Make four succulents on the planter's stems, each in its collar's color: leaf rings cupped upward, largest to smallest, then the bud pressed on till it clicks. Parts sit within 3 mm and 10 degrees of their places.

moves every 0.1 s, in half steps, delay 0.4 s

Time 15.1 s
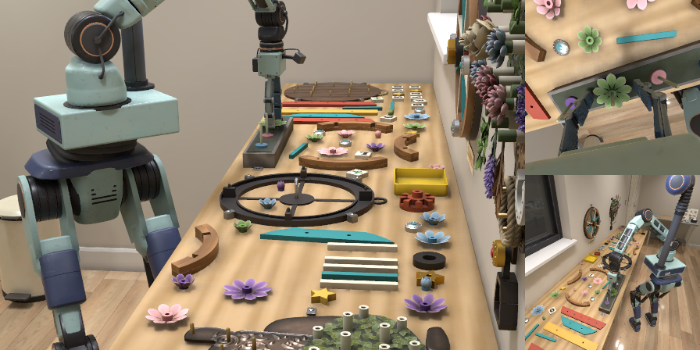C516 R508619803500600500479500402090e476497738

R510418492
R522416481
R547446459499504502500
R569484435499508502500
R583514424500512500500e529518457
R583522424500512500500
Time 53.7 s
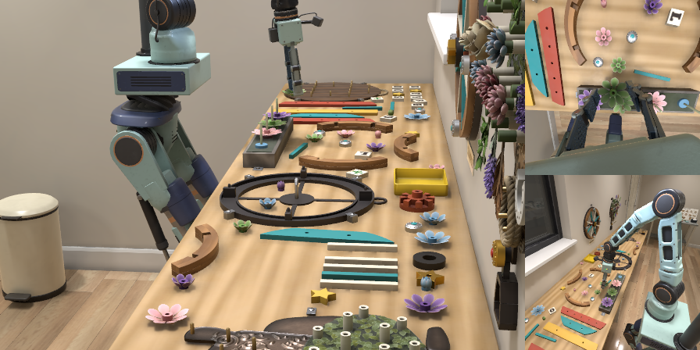C516 R520597806512599502514500401061e459463833

hold
R483506494
R466512490
R463514491
R468514491
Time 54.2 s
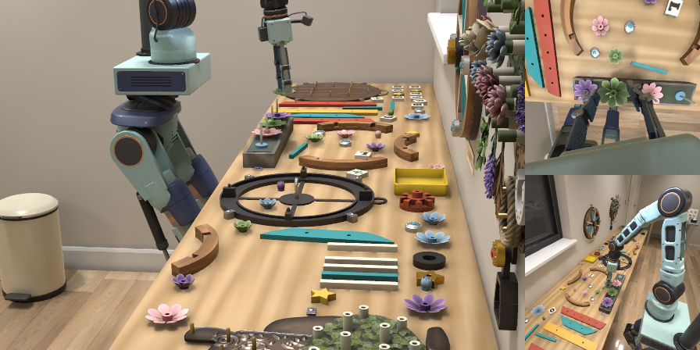C516 R516597805511599502515500401061e458462834

R480514494
R494514499
R500514500
R500514500
R500514500
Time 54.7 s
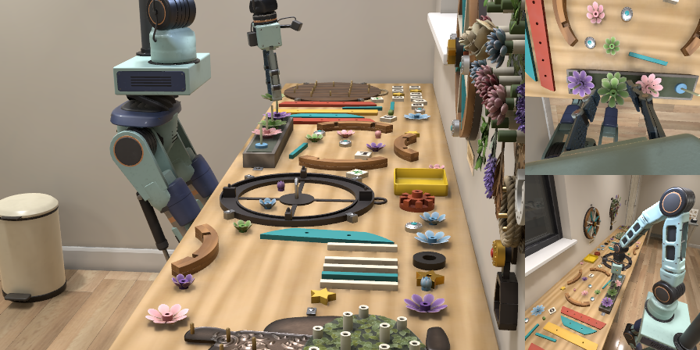C516 R508600803511599502515500401061e456462833

R500512500
R500506500
R500502500
hold
hold
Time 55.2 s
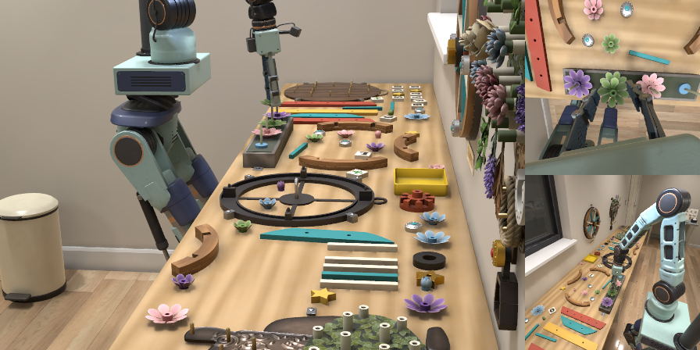C516 R508604803510599502515500401061e458463831

R500518500
R500538500
R502544501
R502538501
R499524502
R500510500500500500511
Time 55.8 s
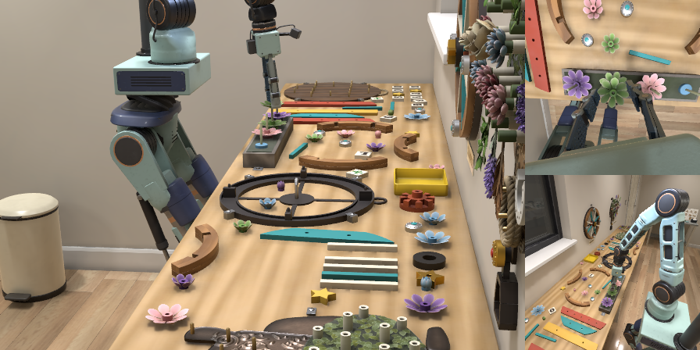C516 R508607803510599502515500401061e462464828

hold
R500500500
hold
hold
hold
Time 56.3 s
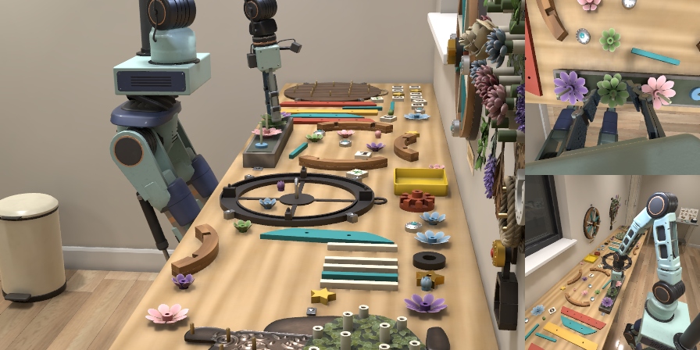C516 R508614803510599502515500401067e466467824

R500474500
R504448500500500500488
R526440500499504502500
R556452497498508503500
R584488498499516509500
R595522498500524512500
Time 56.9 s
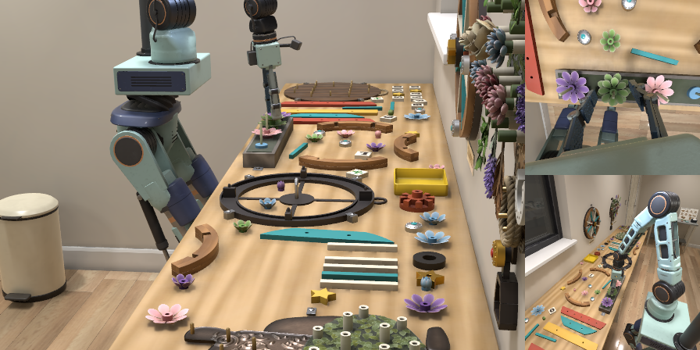C516 R508608803510599502515500401071e462464828

R595554498500524512500
R578568500501520510500
R551570501500514504500
R524560499
R507536500
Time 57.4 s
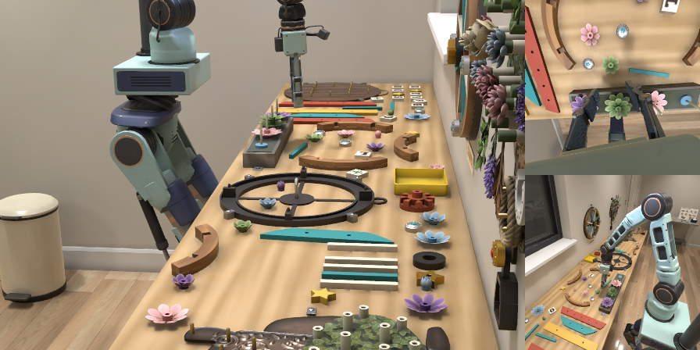C516 R529608803502600500499500400060e477470828

hold
hold
hold
R501518498500502500500
R503534495502506501500
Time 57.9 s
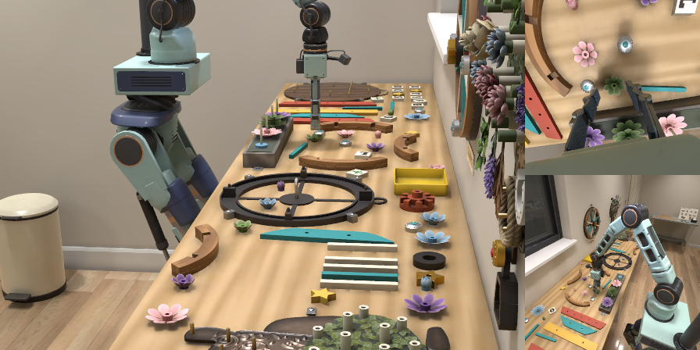C516 R536620803500600500493500400060e489479825

R503540495
R502534497
R500522500
R500510500
hold
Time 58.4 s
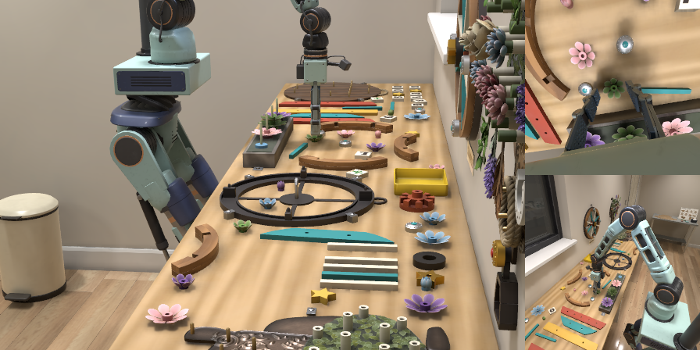C516 R537626802500600500490500400060e493483822

hold
R499500502498500499487
hold
R500500500500500500500
hold
hold
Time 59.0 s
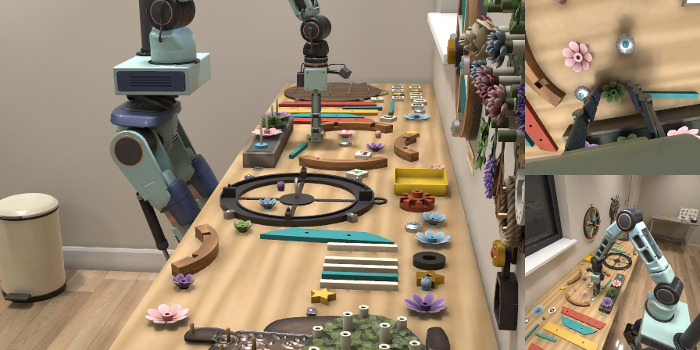C516 R537629802500600500490500400060e494484822

hold
R500474500
R497442501
R487414501
R473404505500498500500
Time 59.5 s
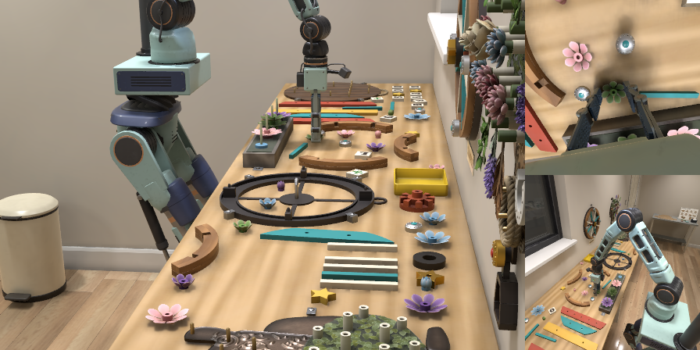C516 R537629802500600500490500400049e495484822

R456412506500486500500
R443428509500472500500
R434446511501466503500
R433456510501464503500
R445468508501470503500
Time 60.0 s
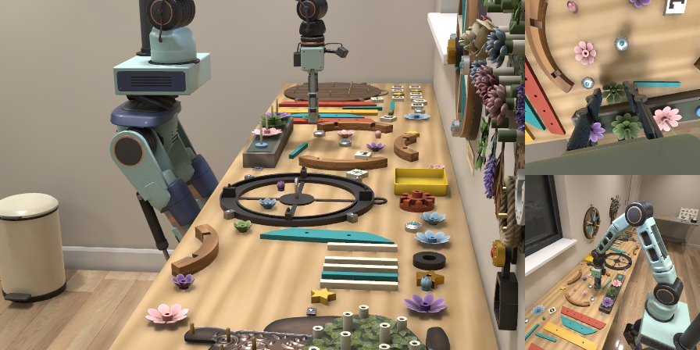C516 R531608803501600500494500400049e479471828

R462480504502480501500
R479492503502490501500
hold
hold
R503500499499500502500
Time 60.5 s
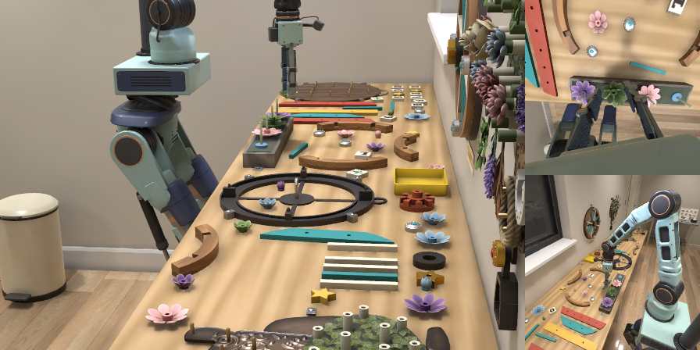C516 R517597805500600500521500402049e462463833

hold
hold
R484506495
R469512493
R465514492
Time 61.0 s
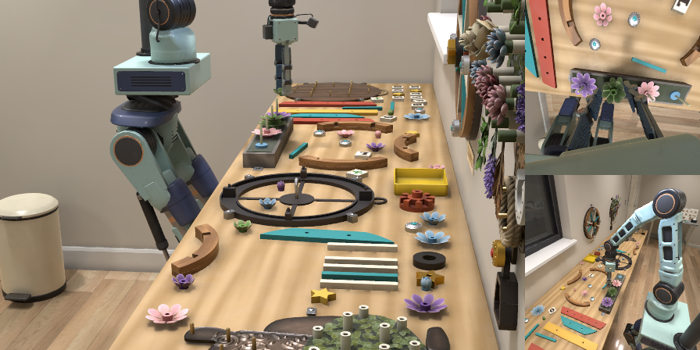C516 R515597805500600500523500403049e462463834

R469514493
R482514496
R492514497
R500514500
R500514500
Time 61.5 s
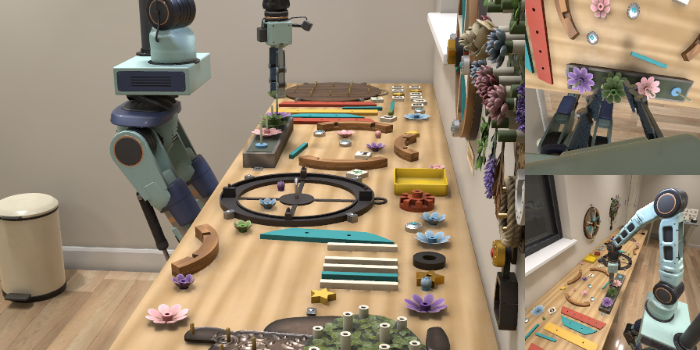C516 R509599803500600500523500403049e460463833

R500514500
R500512500
hold
R499502502
hold
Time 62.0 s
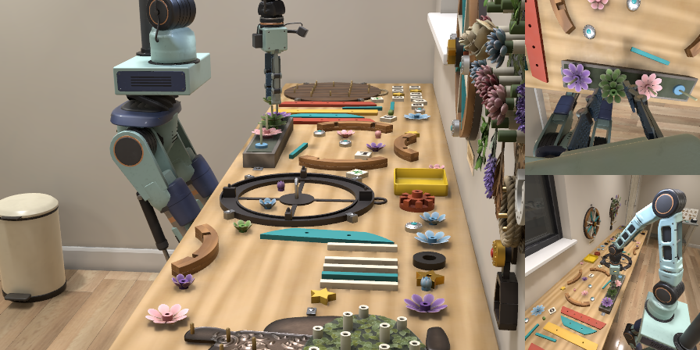C516 R508603803500600500523500403049e462464831

hold
R500524500
R502544501
R502536501
R500514500500500500510
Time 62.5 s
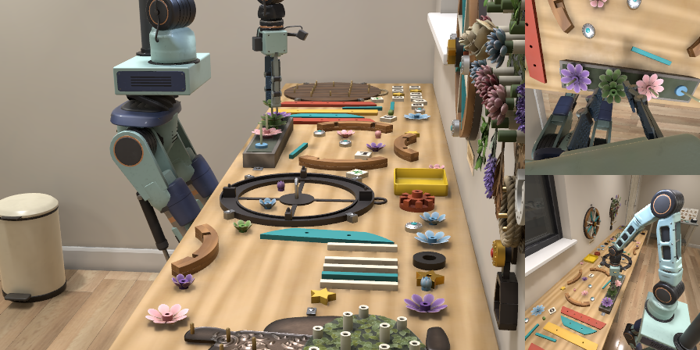C516 R508605803500600500523500403049e463464831

hold
hold
hold
R500500500
hold
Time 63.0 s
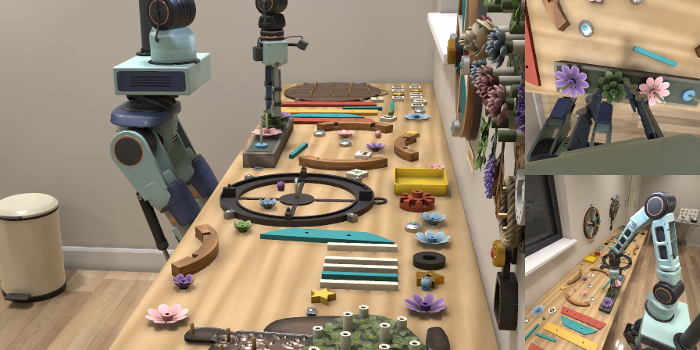C516 R508611803500600500523500403059e468466828

hold
R500476500
R502450501
R516430508
R535428520500500500466
R561448534501502498500
R580476546502504497500
R591494550502506497500
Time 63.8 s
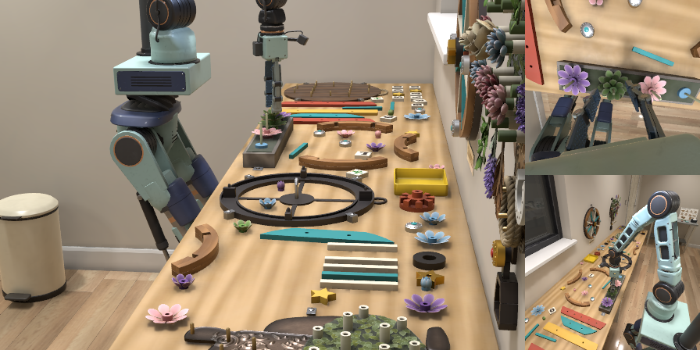C516 R508604803500600500523500403059e462463832

R595498555501506494500
R592502553501506494500
R592502553501506494500
R593502551501506494500
R591502550500506493500
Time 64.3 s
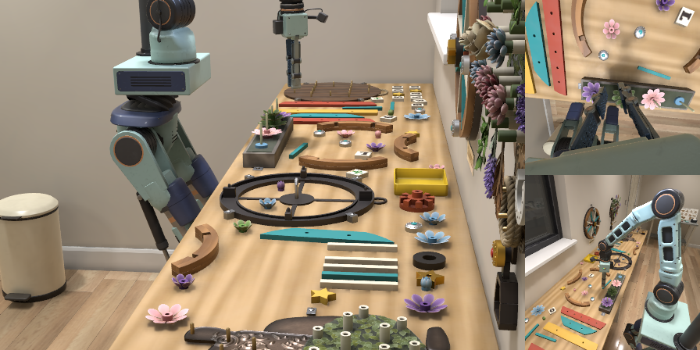C516 R528594814502600501520500402025e467464836

R593502551501506491500
R594502554503506492500
R591502550501506494500
R591502550500506493500
R593502551500506493500
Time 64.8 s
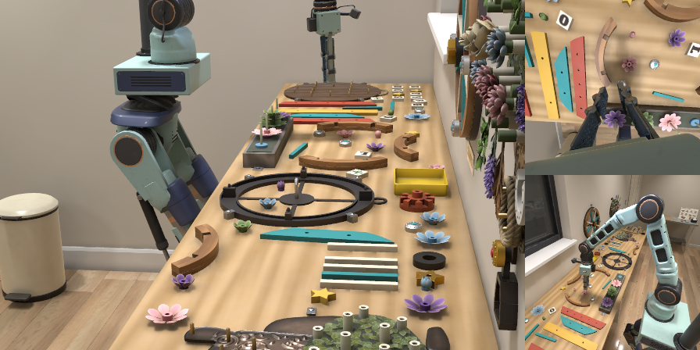C516 R553595829507600501514500401025e481471838

R594500554501506494500
R595502552501506494500
R593502551501506491500
R593506551501506491500
R591514550500506493500
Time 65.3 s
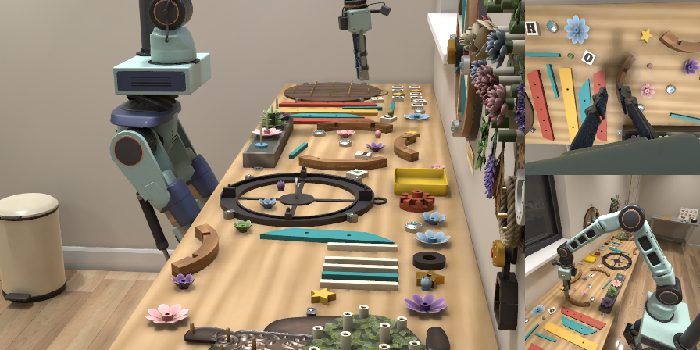C516 R578595843512599501509500400025e496481843

R586534544499506494500
R578554537501504494500
R564574526
R547584515
R531574507499500497500
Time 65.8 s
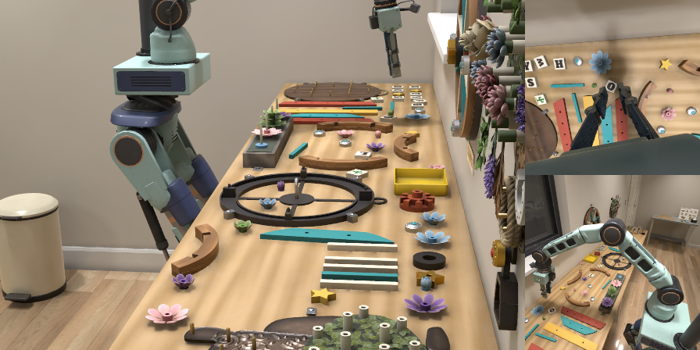C516 R603598857517599500503500400025e511497851

R517556503
R507530500
hold
hold
hold
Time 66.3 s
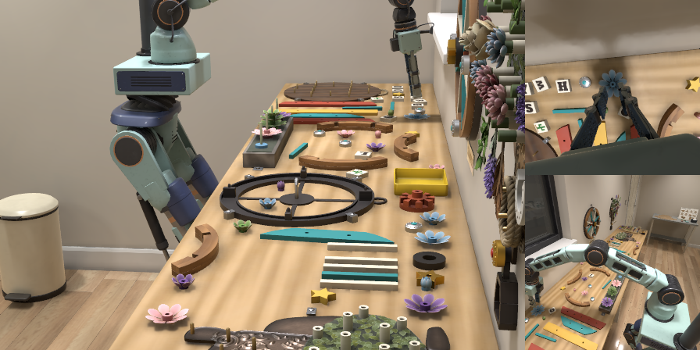C516 R616617863518598500502500400025e522517854

hold
hold
R502518501
R506538501
R508546503
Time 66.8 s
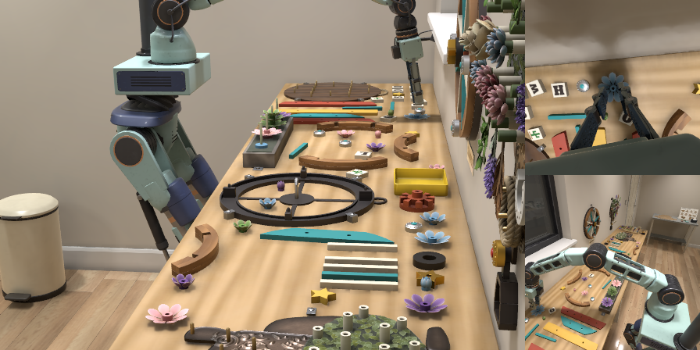C516 R617619863519598500502500400025e522518854

R508538503
R504524500
R503510499
R501504498
R500502500500500500486
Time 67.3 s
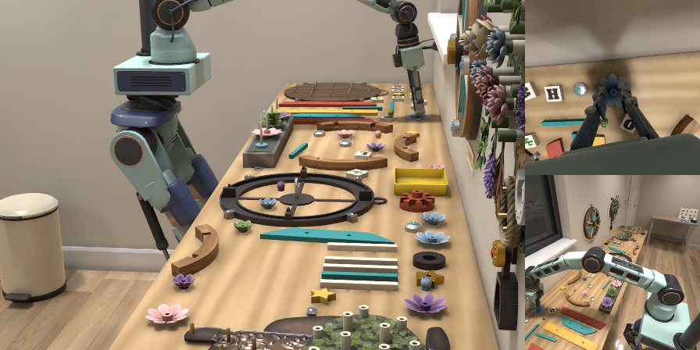C516 R618627864519598500502500400025e524524854

hold
hold
hold
hold
hold
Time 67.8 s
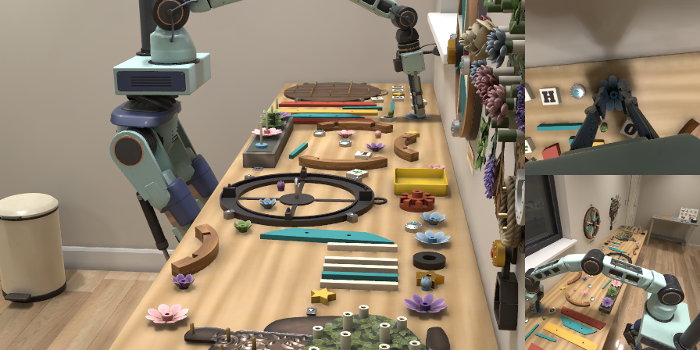C516 R618629863519598500502500400017e524526854

R496474500
R489448498
R476422490
R462416481
R446424462500496500500
R432446443499492502500
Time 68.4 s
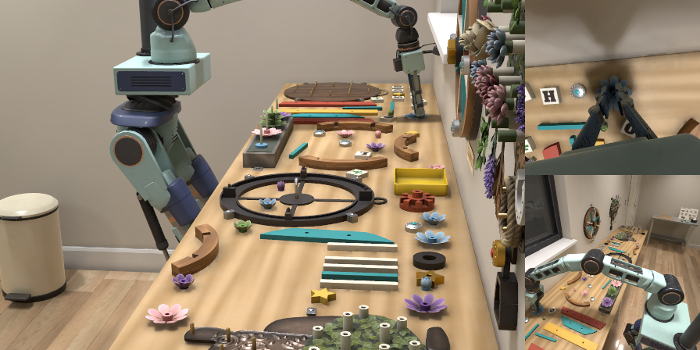C516 R618625864519598500502500400014e523521854

R426470430501490503500
R424484429501490503500
R422490425499490502500
R422490425499490502500
R423492423501490503500
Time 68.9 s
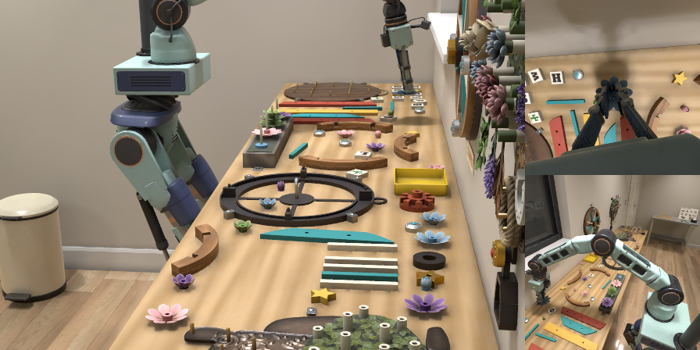C516 R604607853520598501505500400014e511497846

R422492421501490503500
R421492422502490501500
R420492424500490500500
R424492426499488502500
R423492423499488502500
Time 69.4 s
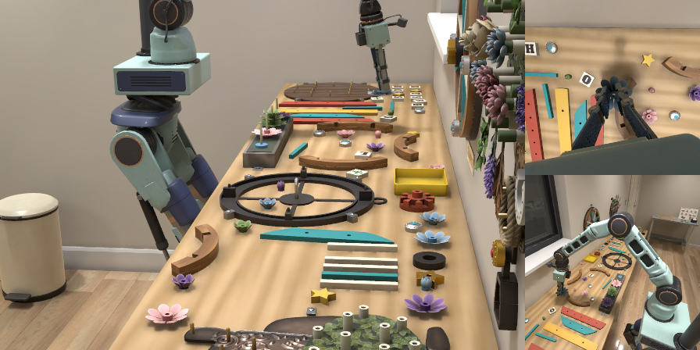C516 R584604833519598503515500401014e497483834

R421492422501490503500
R423492423502490501500
R421492422499490502500
R424494426499490502500
R423494423499490502500
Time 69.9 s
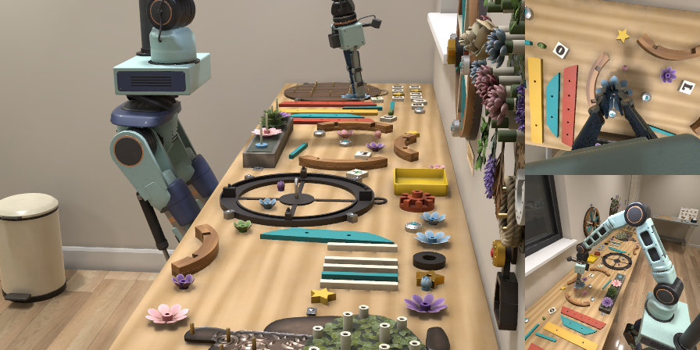C516 R563602812519598505525500403014e483475822

R425492424502490501500
R421490422502488501500
R425492424500488500500
R423494423499490502500
R421492422499490502500
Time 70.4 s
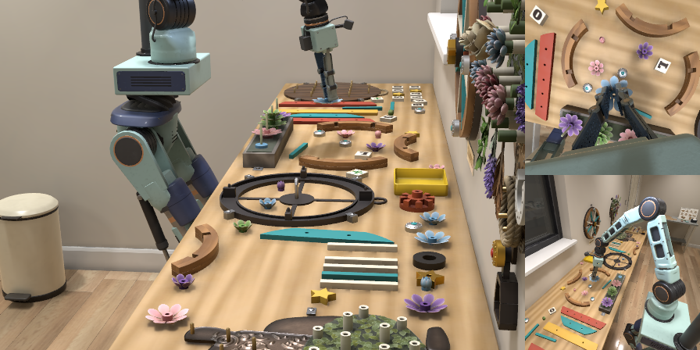C516 R542600791518598506534500406014e469472814

R423492423499490502500
R430492430500490500500
R443494443500492500500
R461498461
R481500481499498502500
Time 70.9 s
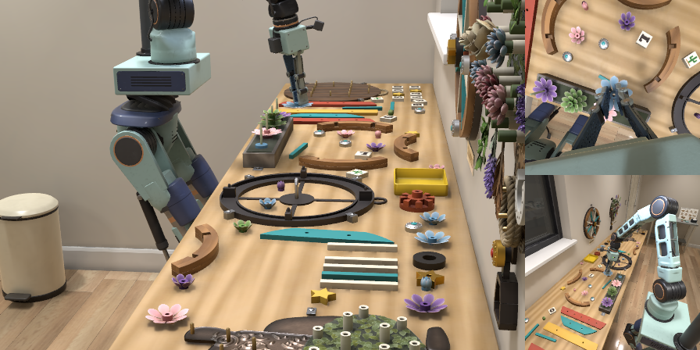C516 R521597770517598509544500410014e457471807

R493500493
hold
hold
R485506490
R467512481
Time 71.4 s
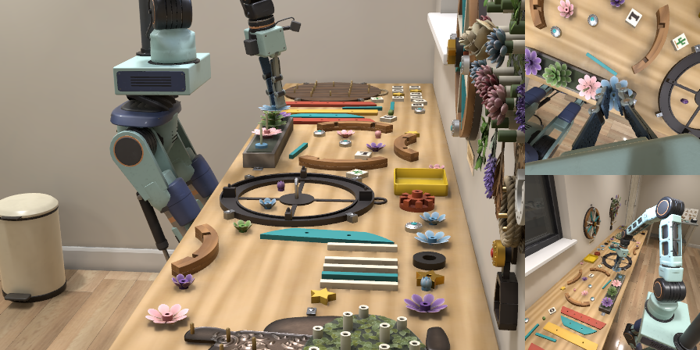C516 R510597759517598510548500412014e453472804

R459514479
R462514481
R479514489
R493514496
R502514501
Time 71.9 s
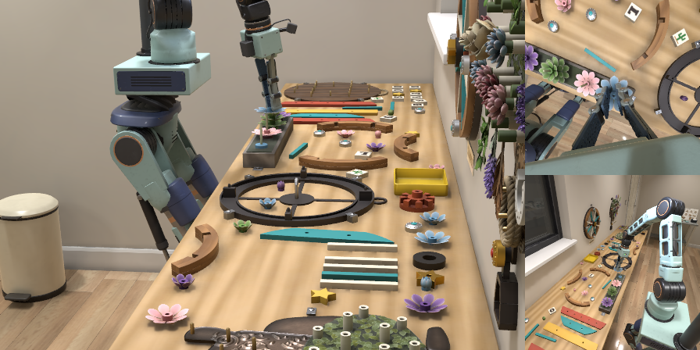C516 R505598756517598510548500412014e451473802

R502514501
R500514500
R500514500
R500510500
hold
